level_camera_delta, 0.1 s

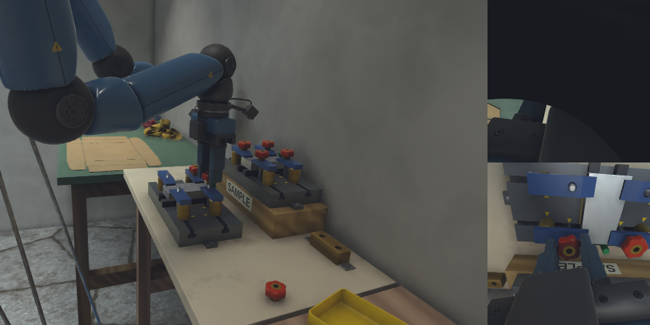R -51 226 705, 0 100 0, -65 0 76, 30. L -72 284 1101, 0 100 0, 56 0 -83, 48. Base. Camera 1046, 2 27 96, 100 -8 0

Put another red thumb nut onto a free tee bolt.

R500502500500500500470 L500500500 B500500500
